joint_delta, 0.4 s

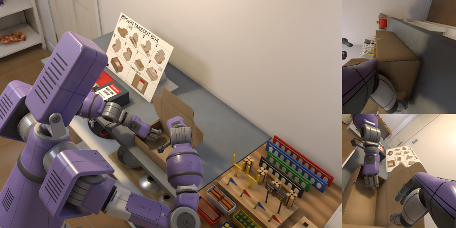R joints 75 52 -50 118 71 -55 -16, 502 -91 174, 37 10 -92, 35 91 24, 29, tips 15 25 124, 21 69 126, 4 69 125, -12 69 122. L joints 63 52 -69 112 34 -27 -35, 522 97 20, 76 1 -65, -2 100 0, 29, tips 15 -25 125, 21 -69 125, 4 -69 125, -12 -70 122. Torso joints 470. Base. Camera -172 -847 1272, 46 55 -69, 77 -63 1

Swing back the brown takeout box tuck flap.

R529478544512481453714501t500500500i500500500m500499500r500500500 L486490499484483513500501t500500500i500500500m500500500r500500500 B500500500
